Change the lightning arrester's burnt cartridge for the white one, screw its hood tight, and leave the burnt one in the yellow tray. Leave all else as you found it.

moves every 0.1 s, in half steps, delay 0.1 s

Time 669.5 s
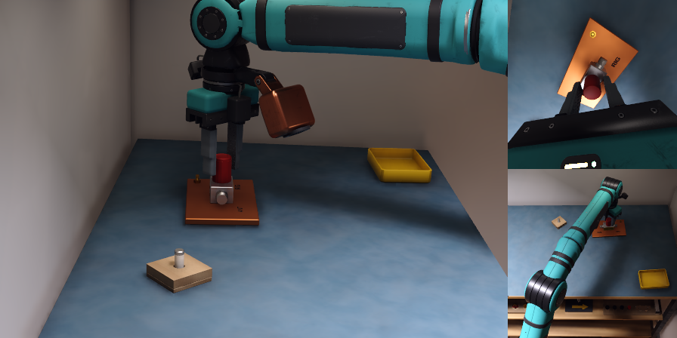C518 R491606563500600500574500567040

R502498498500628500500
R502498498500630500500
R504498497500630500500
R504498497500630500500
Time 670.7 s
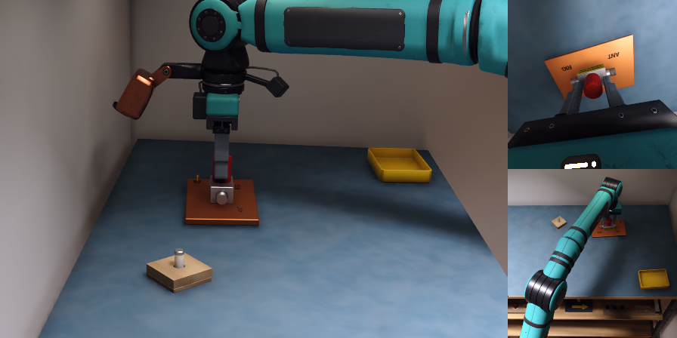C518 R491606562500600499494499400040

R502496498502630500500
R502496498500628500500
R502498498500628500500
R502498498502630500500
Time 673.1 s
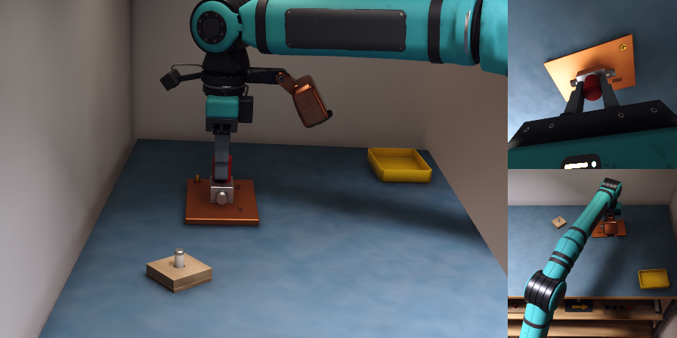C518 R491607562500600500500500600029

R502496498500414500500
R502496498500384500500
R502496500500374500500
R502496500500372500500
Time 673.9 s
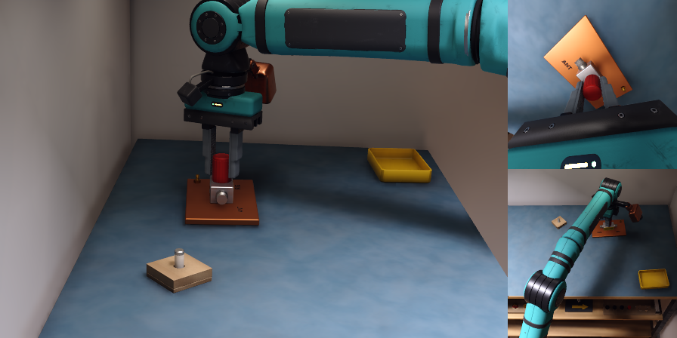C518 R491607562501600500403501525029

R502496498500372500500
R502496498500370500500
R502496500500370500500
R502496500500370500500
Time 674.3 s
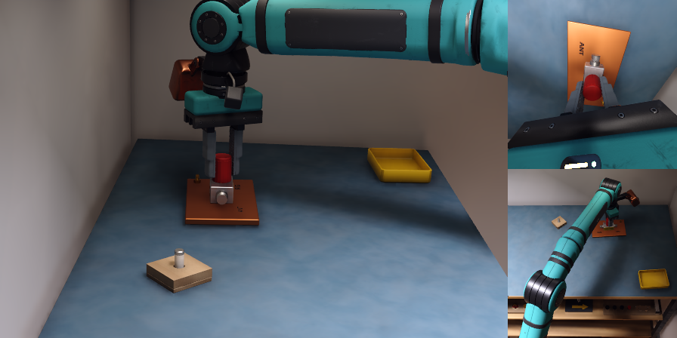C518 R491607562500600500415500448029

R502496500500372500500
R502496500500372500500
R502496498500370500500
R502496498500370500500
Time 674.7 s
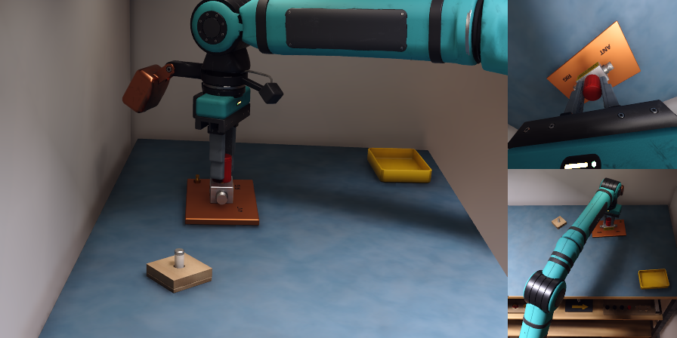C518 R491607562500600500477500403029

R502496498500370500500
R502496498500372500500
R502496498500372500500
R502496498500370500500
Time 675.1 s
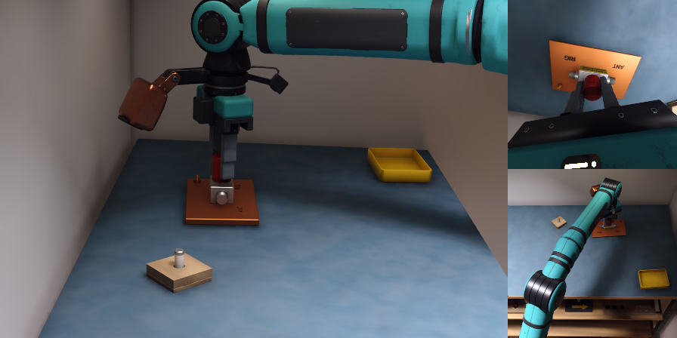C518 R491607562500600500554500416029

R502496498500370500500
R502496498500370500500
R502496498500372500500
R502496498500370500500
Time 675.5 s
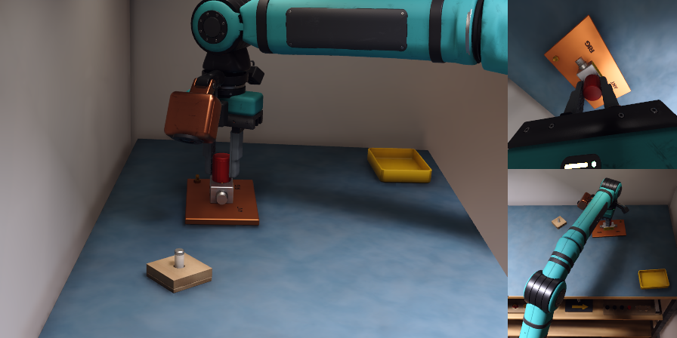C518 R491607562500600500598500480029

R502496498500370500500
R502496498500370500500
R502496498500378500500
R502496498500416500500
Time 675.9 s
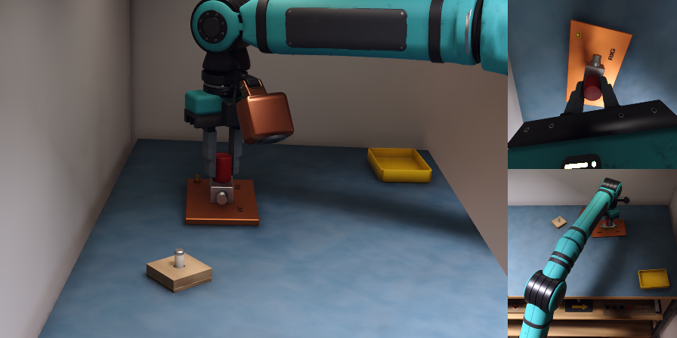C518 R491607562500600500583500556029

R502496498500458500500
hold
hold
hold
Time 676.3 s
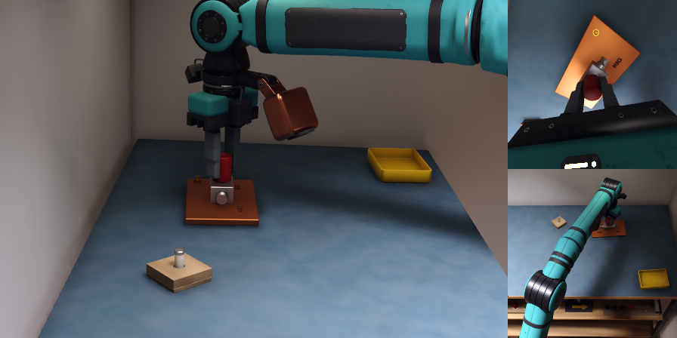C518 R491607562500600500564500577029

R502496498500500500511
hold
hold
hold
R504496499500508500500
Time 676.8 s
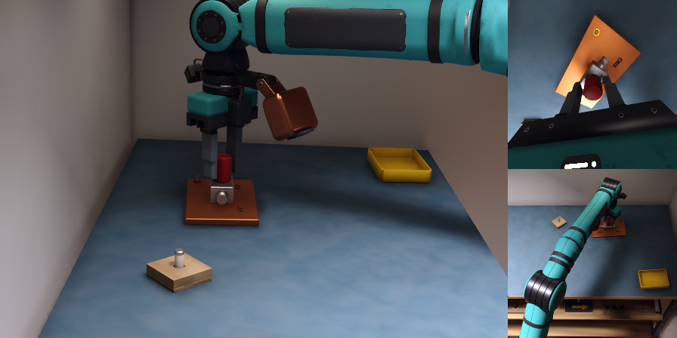C518 R491607562500600500564500577040

R502496500500544500500
R502496500500586500500
R502498498500616500500
R502498498500628500500
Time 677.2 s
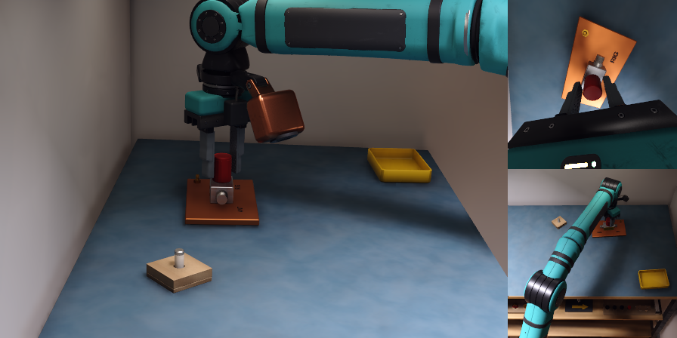C518 R491607562500600500585500552040

R502496498500630502500
R502496500500630502500
R504496499500628502500
R504496499500628500500
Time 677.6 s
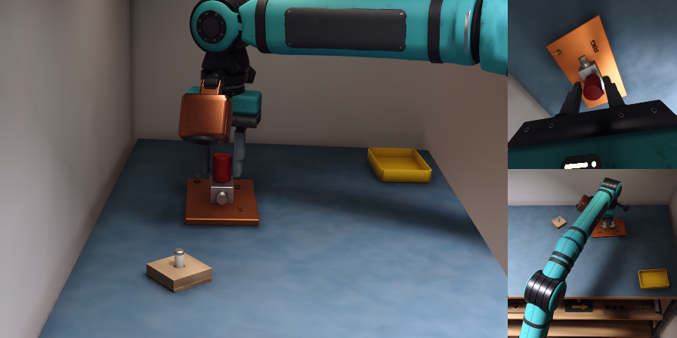C518 R491607562500600500597500475040

R502496498500628500500
R502496498500630500500
R502496498500630502500
R502496500502630502500
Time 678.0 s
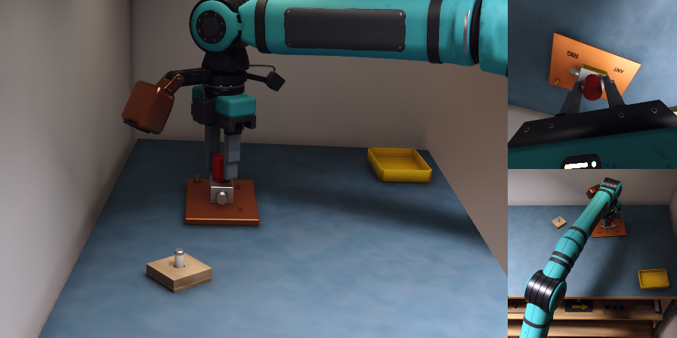C518 R491607562500600499550499414040

R502496500502628502500
R502498498500628500500
R502498498500628500500
R502496498500630500500
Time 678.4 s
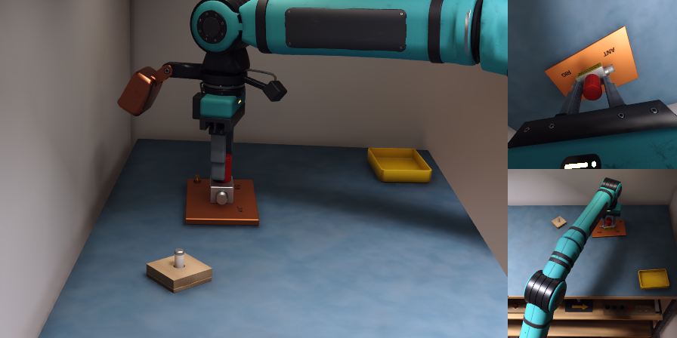C518 R491607562500600500473500404040

R502496498502630500500
R502496498502630500500
R502496498502628500500
R502496500500628500500
